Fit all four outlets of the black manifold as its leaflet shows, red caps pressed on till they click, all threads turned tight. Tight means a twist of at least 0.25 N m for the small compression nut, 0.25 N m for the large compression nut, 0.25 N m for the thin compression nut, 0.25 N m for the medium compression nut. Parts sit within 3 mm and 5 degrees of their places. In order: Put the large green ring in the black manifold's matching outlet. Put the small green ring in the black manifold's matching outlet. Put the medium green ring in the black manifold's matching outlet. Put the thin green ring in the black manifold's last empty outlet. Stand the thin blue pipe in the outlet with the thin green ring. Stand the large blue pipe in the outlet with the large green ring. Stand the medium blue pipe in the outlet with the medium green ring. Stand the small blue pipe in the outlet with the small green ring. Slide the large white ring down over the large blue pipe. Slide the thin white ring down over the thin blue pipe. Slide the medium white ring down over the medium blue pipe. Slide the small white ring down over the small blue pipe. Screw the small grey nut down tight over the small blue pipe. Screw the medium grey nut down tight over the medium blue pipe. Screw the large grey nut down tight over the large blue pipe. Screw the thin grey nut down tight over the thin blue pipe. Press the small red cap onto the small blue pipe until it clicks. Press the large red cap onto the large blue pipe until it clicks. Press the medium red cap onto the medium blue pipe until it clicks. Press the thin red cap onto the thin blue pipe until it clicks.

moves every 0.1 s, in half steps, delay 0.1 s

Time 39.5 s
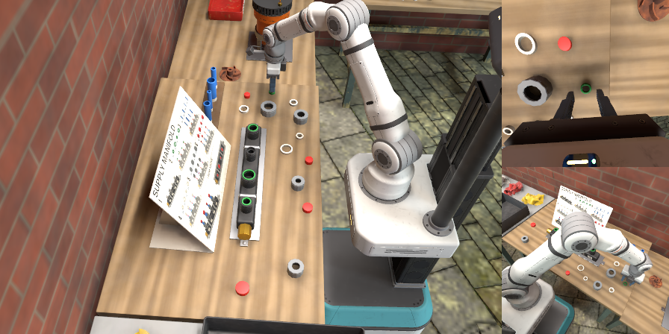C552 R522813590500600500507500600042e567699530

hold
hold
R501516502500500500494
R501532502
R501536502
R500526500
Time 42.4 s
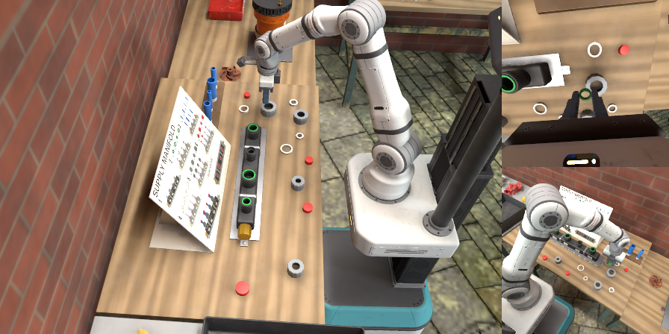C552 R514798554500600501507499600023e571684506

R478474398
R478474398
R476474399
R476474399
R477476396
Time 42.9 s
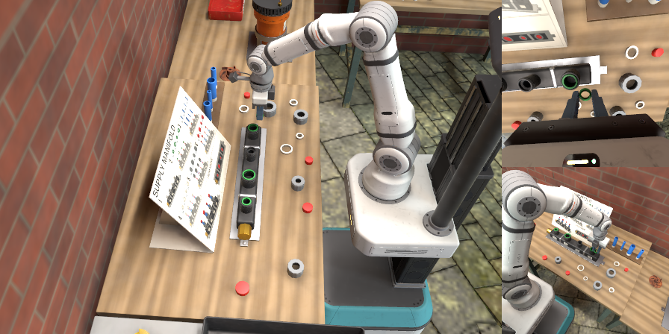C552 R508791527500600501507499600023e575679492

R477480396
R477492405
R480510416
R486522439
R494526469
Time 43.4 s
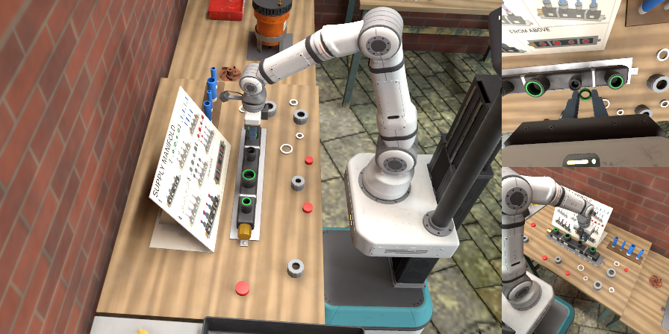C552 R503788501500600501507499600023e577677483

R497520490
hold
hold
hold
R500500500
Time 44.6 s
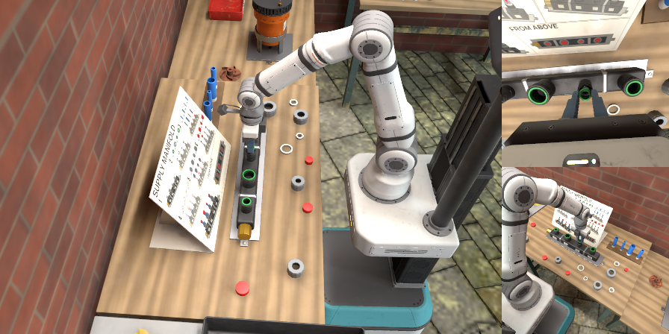C552 R501796497500600500507500600023e572679483

R500510500
R500506500
hold
hold
hold
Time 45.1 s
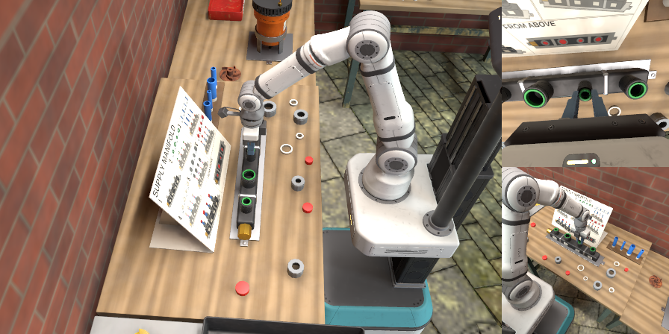C552 R502798497500600500507500600023e571679483

hold
R500500500500500500510
hold
hold
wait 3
R499488504
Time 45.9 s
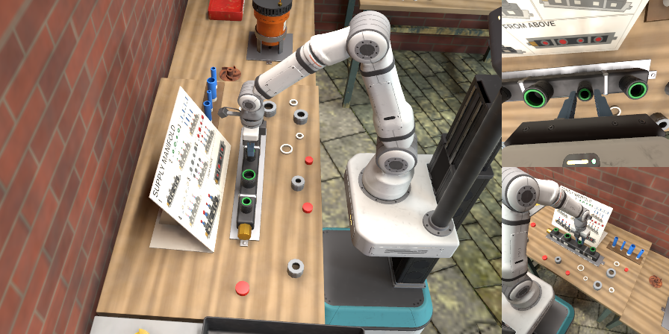C552 R502798497500600500507500600033e571679483

R495468512
R480456534
R461460566
R447474590
R443484599
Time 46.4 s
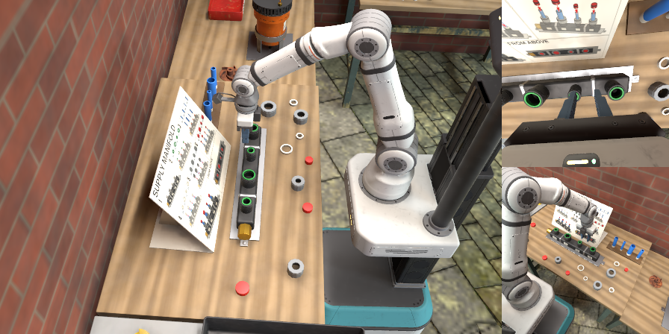C552 R496790507500600500507500600033e571679485

R444488601
R444490601
R444492601
R444492601
R444492601
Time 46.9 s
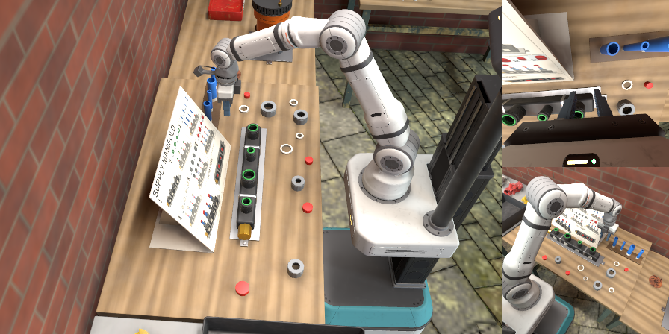C552 R481787534500600499507501600033e558688498

R443492599
R446496595
R452502587
R464510567
R476516541
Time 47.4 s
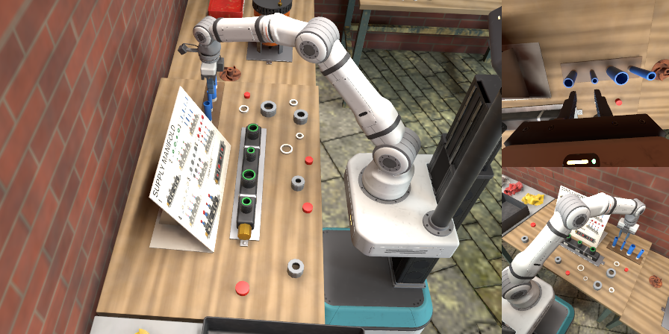C552 R467786558500600499507501600033e545703512

R489514519
hold
hold
hold
R500500500
hold
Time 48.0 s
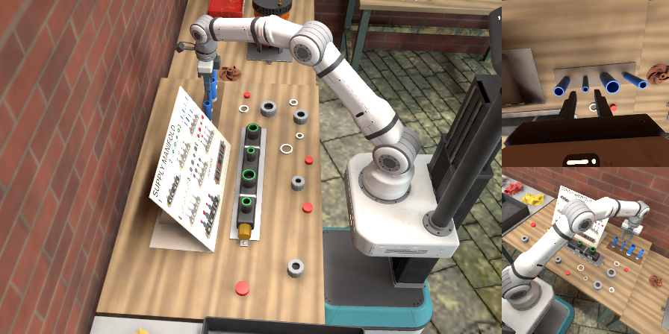C552 R465789562500600500506500600033e542708516

hold
R500520500500500500495
R500540500
R500552500
R500550500
R500542500
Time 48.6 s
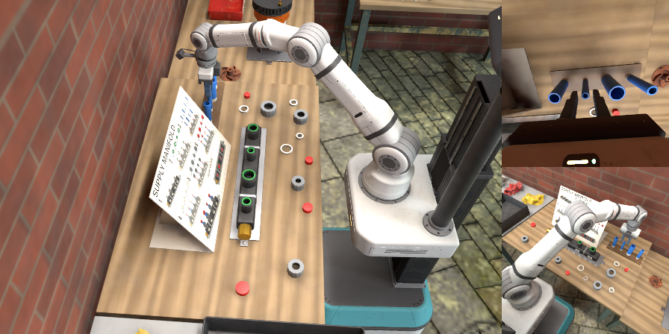C552 R464797562500600500506500600028e541710517

R500532500
R502518499
hold
hold
hold
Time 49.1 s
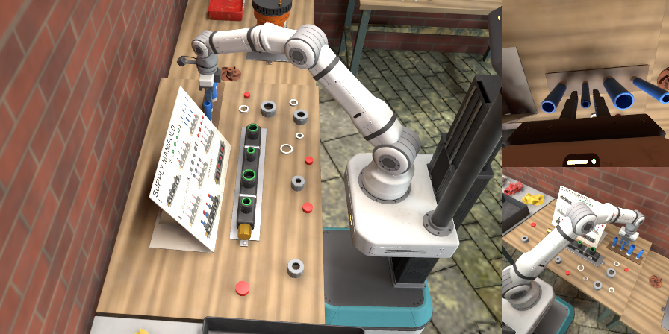C552 R465803562500600500507500600028e539712517

hold
R500500500500500500482
hold
hold
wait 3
R500488500500500500494
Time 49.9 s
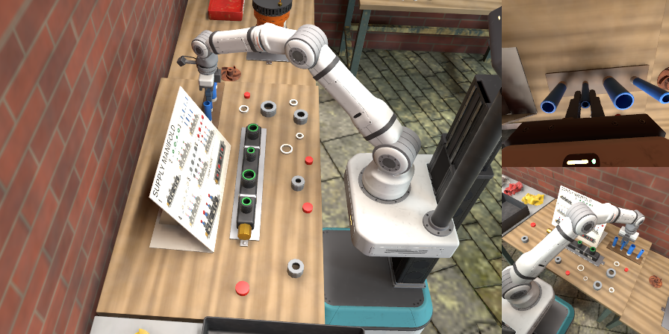C552 R465803562500600500507500600015e539712517

R500470500
R500444500
R500420500
R509412485
R524424457
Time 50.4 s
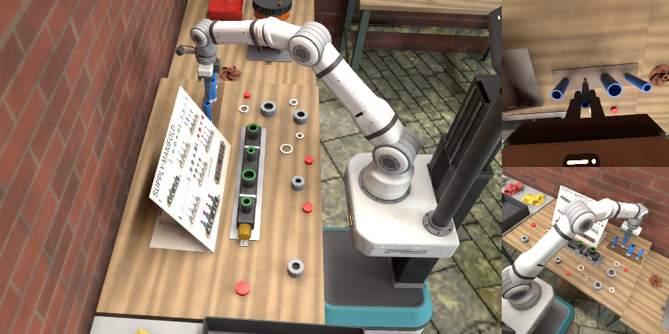C552 R465789562500600500506500600015e541709516

R540444430
R548462415
R551474408
R553480408
R553480408
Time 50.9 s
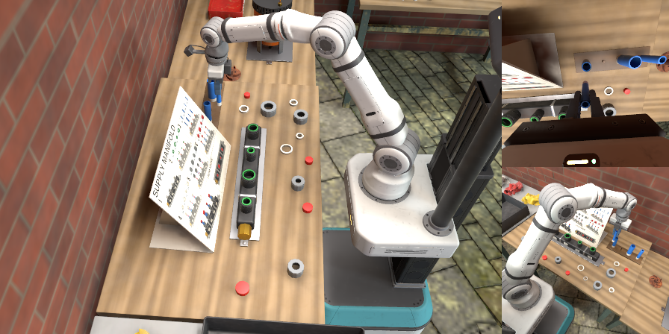C552 R476778542500600500507500600015e554693504

R553482408
R552482406
R550482406
R551482408
R551482408
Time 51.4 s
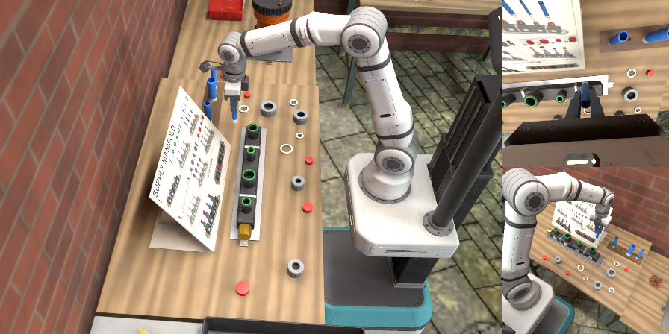C552 R490773518500600500507500600015e569681490

R550486413
R544494423
R533504442
R520512466
R510512483
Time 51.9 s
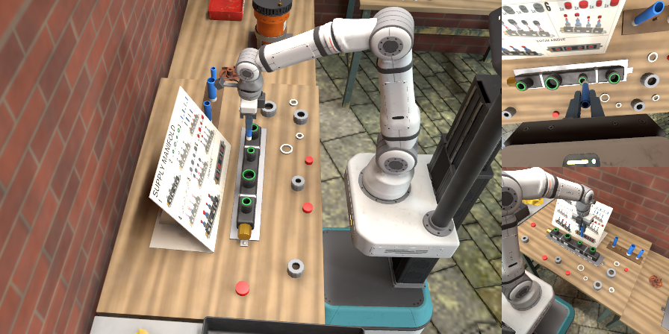C552 R501772498500600500507500600015e583675481

hold
hold
hold
hold
hold
R500516500
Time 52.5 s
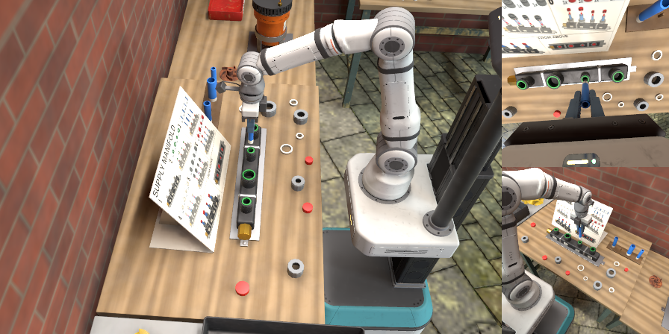C552 R501773497500600500507500600015e583675480

R502532499
R502540499
R502534499
R502526499
R500520500
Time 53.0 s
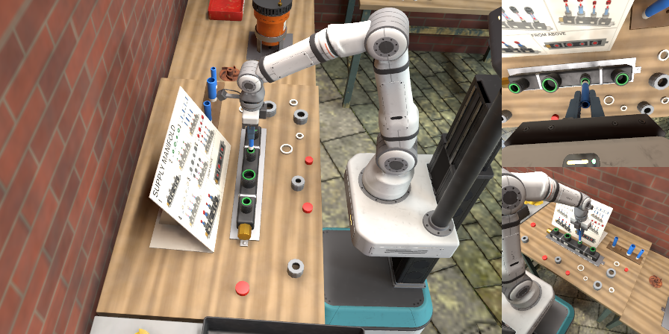C552 R502781497500600500507500600015e580676481

R500526500
R500534500
R500534500
R500526500
R502516499
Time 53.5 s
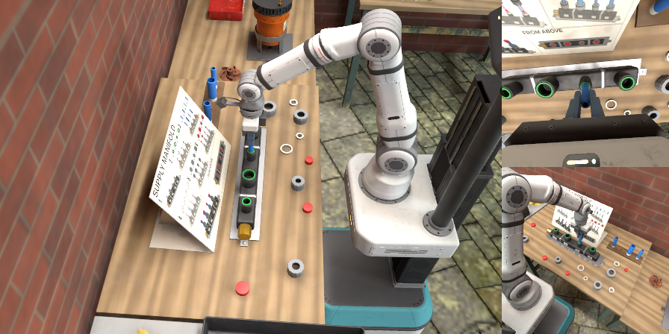C552 R502789497500600500507500600015e576677482

hold
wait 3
R500500500500500500529
hold
hold
hold
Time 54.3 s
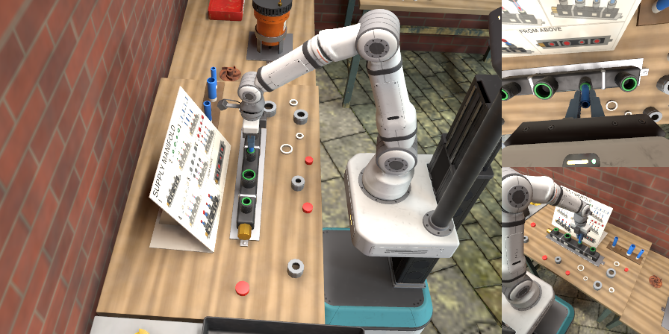C552 R502790497500600500507500600018e576677482

hold
hold
hold
hold
R500478500
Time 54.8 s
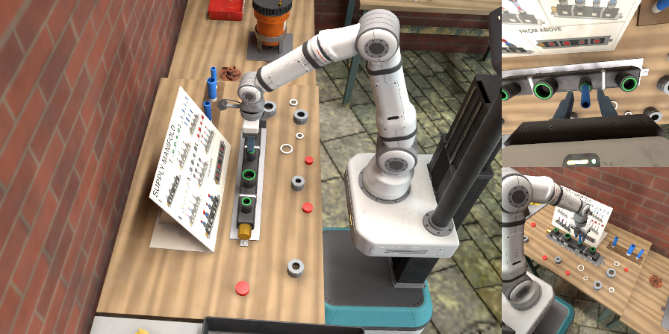C552 R502790497500600500507500600044e575677482

R500440500
R494416516
R482418542
R468444568
R459474589
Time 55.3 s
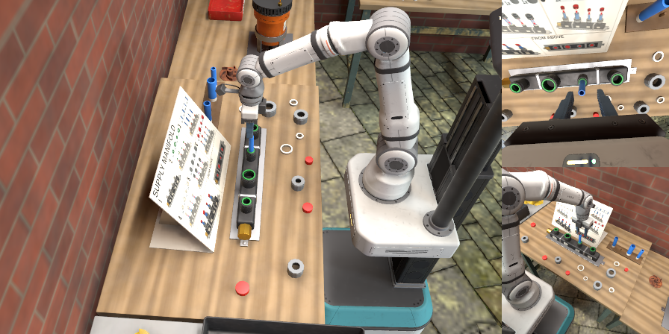C552 R500775501500600500506500600044e581676482

R456500600
R454512603
R454518601
R456520600
R456522600
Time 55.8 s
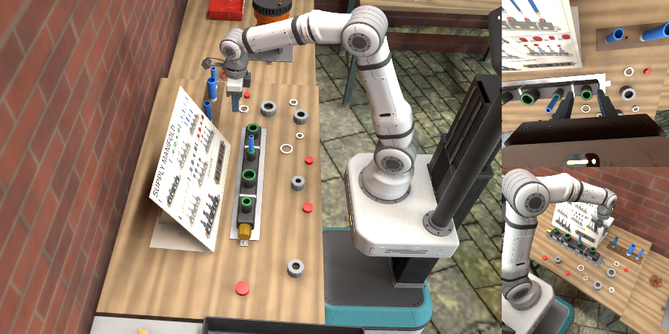C552 R489774526500600499507501600044e568682492

R456522600
R456520600
R456520600
R456522600
R454522601
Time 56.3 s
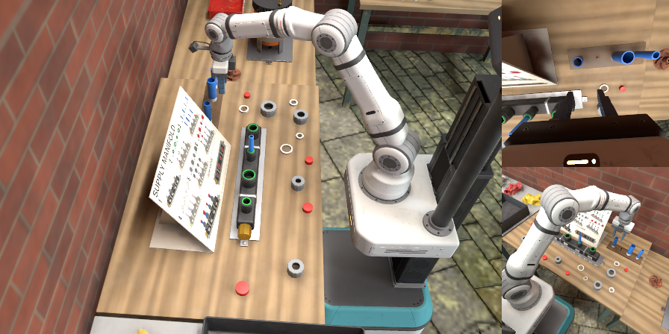C552 R477779552500600499507501600044e553694508

R459524595
R464528584
R472528561
R482526536
R492518517
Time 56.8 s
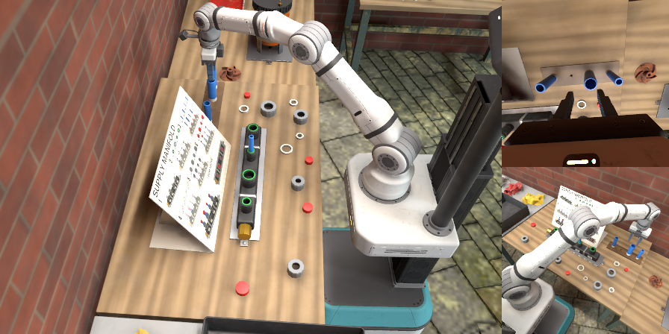C552 R466786575500600499506501600044e542714523

hold
hold
hold
hold
hold
R502520499
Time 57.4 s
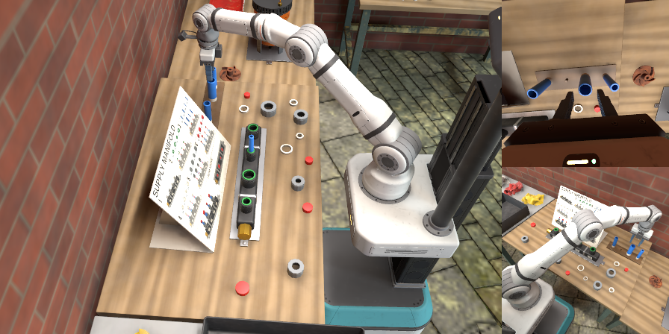C552 R465788577500600500506500600044e540716524

R502540499
R500552500
R500550500
R502542499
R500532500
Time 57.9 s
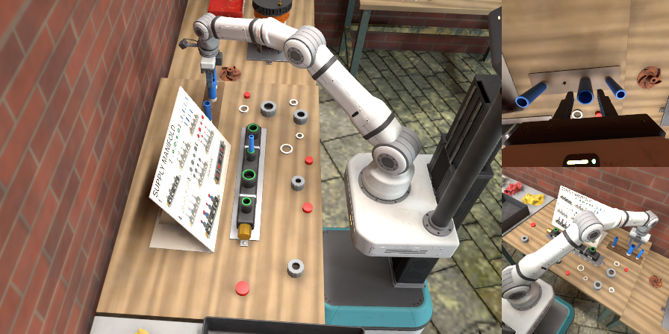C552 R465798577500600500506500600044e539719525

R500518500
hold
hold
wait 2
R500500500500500500482
hold
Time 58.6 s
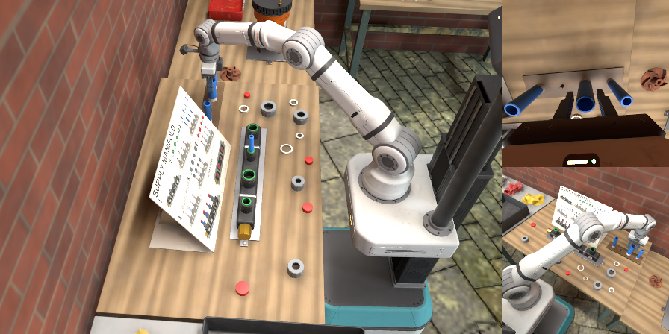C552 R465803577500600500506500600044e539720525

hold
hold
hold
hold
R502496499500500500494
R502478499
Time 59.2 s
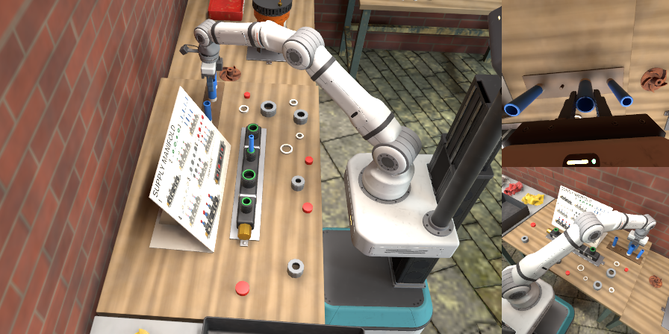C552 R465803577500600500506500600031e539720525

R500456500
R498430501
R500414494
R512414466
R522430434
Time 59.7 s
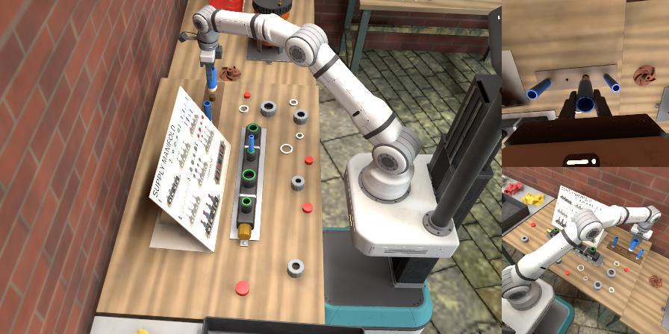C552 R466787576500600500506500600031e541716524

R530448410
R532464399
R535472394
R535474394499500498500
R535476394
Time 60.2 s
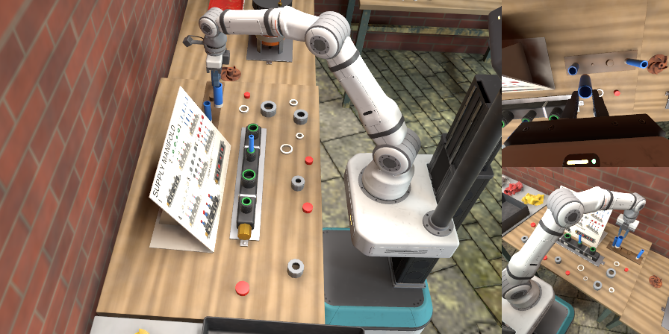C552 R474776551500600500507500600025e551696509

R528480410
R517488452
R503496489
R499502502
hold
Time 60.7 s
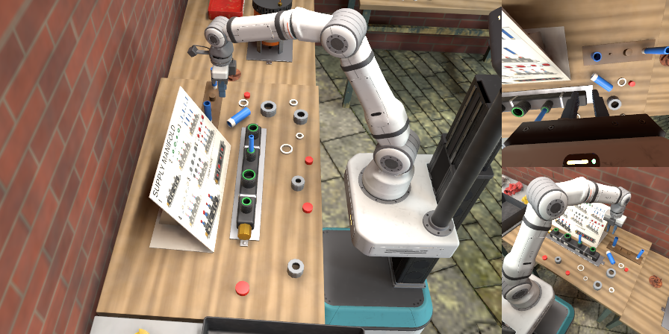C552 R479773537500600500507500600025e559688499

hold
hold
R500500500500500500523
R502504501501494504500
R504508507501488510500
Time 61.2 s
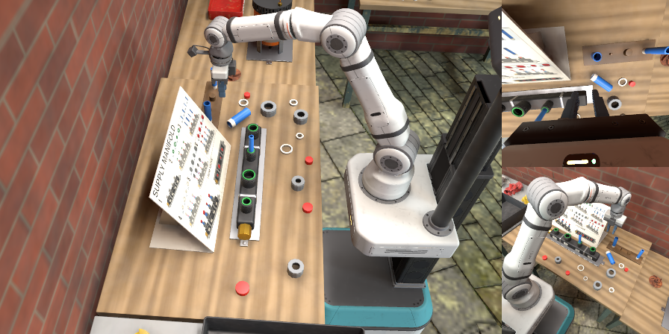C552 R479773537500600500506500600030e559688499

R507514511500484515500
R507518513500480516500
R510524516500478516500
R513528519498478517500
R516532521498480517500
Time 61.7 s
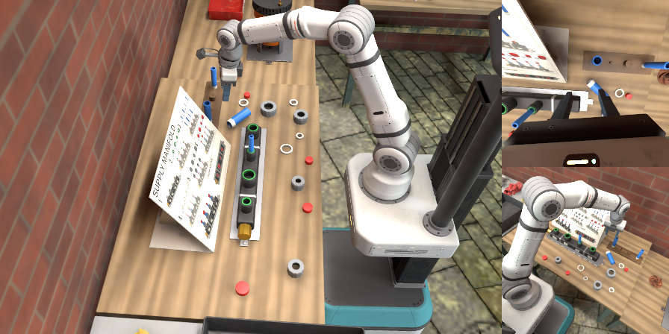C552 R481778540487599499489500599048e563685499

R516534523498480517500
R518534520496480516500
R518534522496478516500
R518534522496478516500
R518534520496480516500
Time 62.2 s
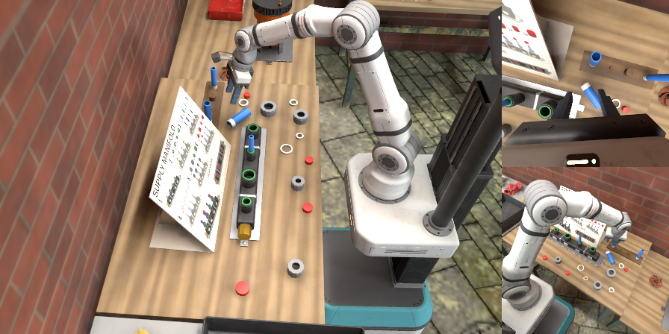C552 R485787546473596492470500595048e567685504

R518532520494480516500
R518532520494478516500
R518534520493478514500
R517534518491478515500
R517532516491480515500
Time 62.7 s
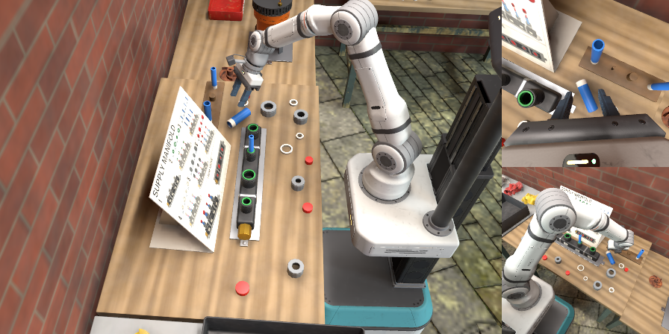C552 R489796551462590480452500588048e567688512

R517532516491480513500
R514530513491478513500
R511528510489478513500
R510524506489478513500
R509520504489480513500
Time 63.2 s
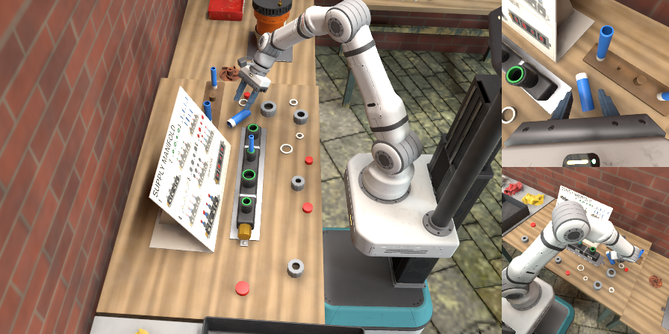C552 R493804555457583464436500577048e566694522

R507516502490482511500
R504514501492486508500
R502510499495492505500
R500508500
hold
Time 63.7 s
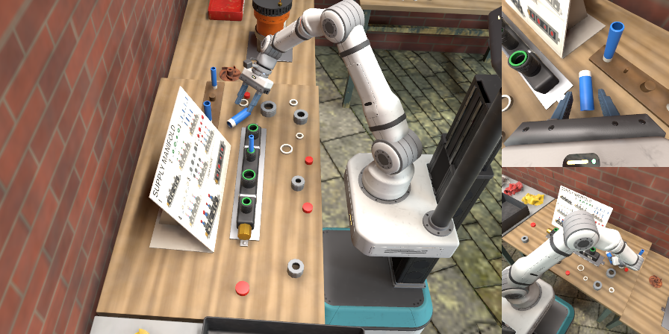C552 R494807555456576453427500569048e564700530

hold
hold
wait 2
R500516500
R498530501
R498538499
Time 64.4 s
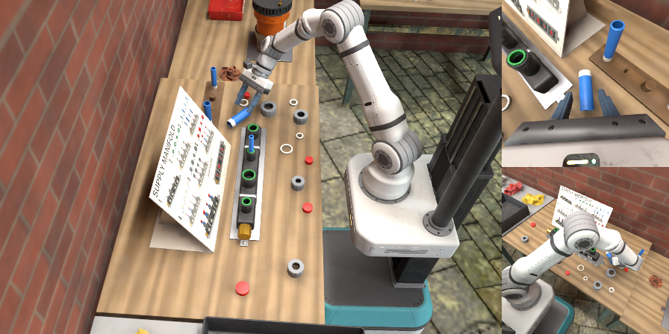C552 R494809555455576453427500569048e563701530

R498536499
R500530500
R500524500
R500514500
hold
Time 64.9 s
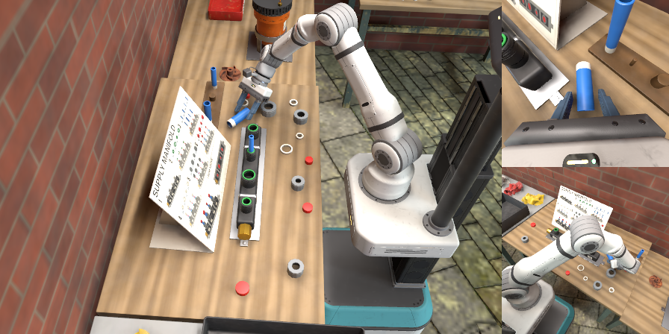C552 R493817555455576453427500569048e561706534

hold
hold
hold
R502498499500498500478
hold
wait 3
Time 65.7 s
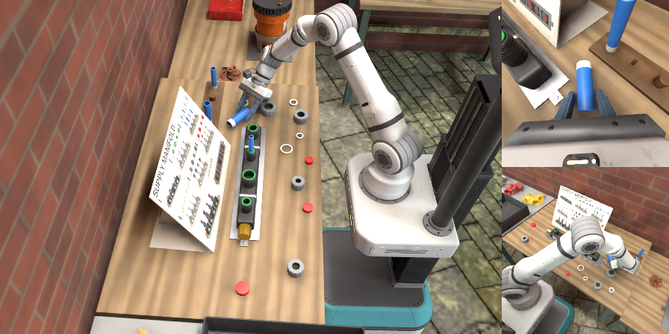C552 R493818555456576453427500568036e560706534

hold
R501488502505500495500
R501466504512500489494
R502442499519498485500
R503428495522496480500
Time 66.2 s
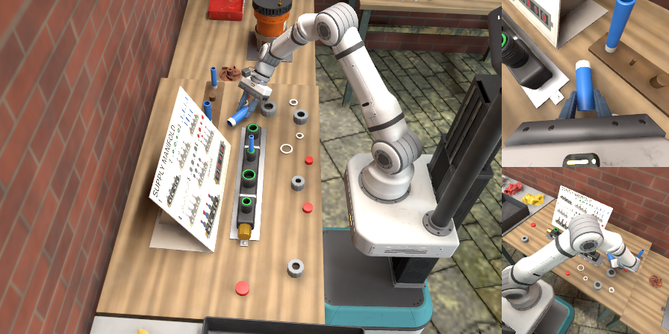C552 R494815556459580456427500568031e561703531

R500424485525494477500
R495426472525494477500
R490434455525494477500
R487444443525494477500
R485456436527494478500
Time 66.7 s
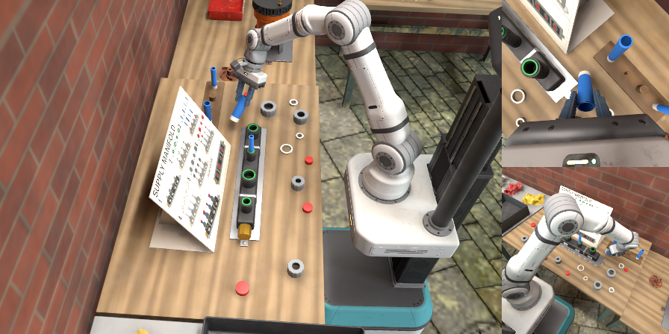C552 R493796550478594474424500565030e564690514

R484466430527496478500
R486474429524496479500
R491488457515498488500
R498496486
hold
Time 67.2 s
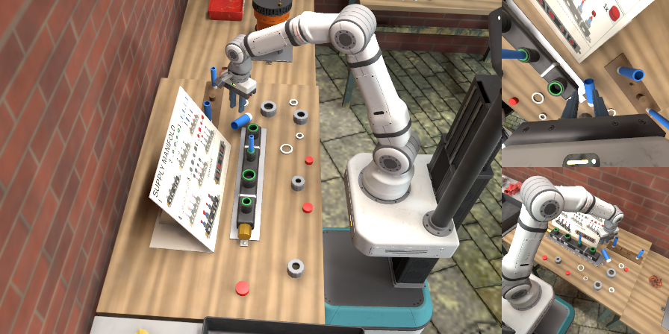C552 R490788534495600495422499562025e564685499

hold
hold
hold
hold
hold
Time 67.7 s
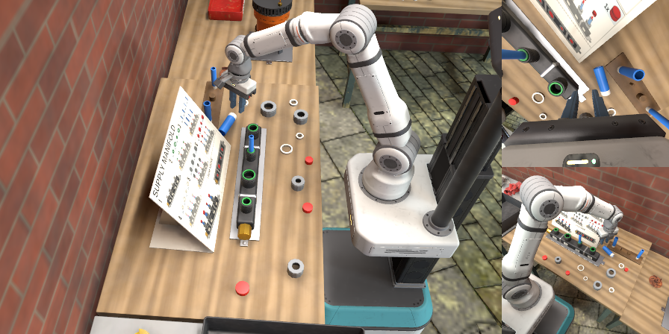C552 R490788534495600495422499562025e564685499

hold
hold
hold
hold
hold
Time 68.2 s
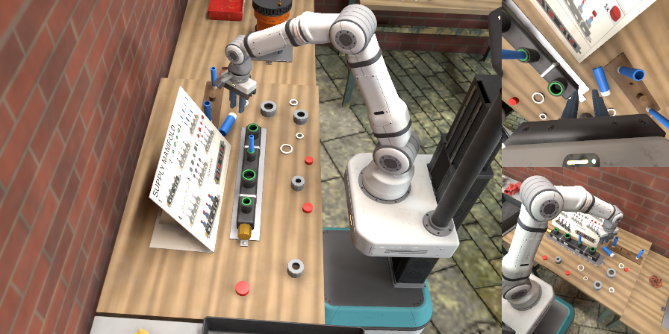C552 R490788534495600495422499562025e564685499

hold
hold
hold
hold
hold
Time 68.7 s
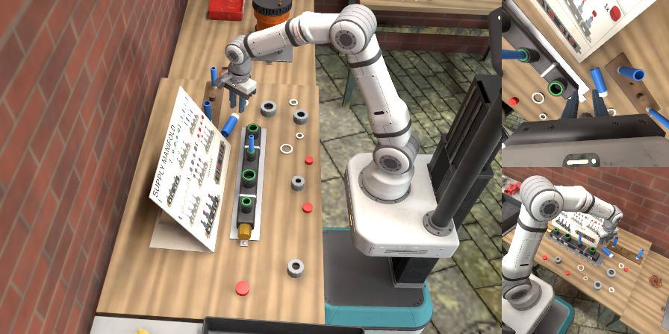C552 R490788534495600495422499562025e564685499

hold
R499502502503524497519
R500504506505550495500
R498508509506564492500
R499510511506568492500
